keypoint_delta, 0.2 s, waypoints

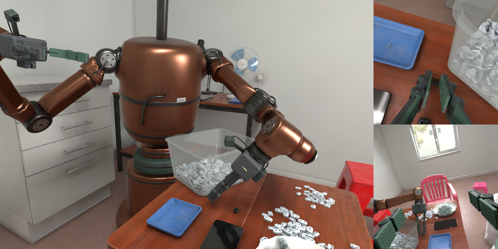R -308 -11 616, 91 13 -39, -38 -3 -92, 121. L 95 380 637, -53 80 28, 46 0 89, 17. Camera 1022, 1 25 97, 100 -2 0

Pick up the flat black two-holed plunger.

R570590490479498451521502549 L545416511455489435485487441
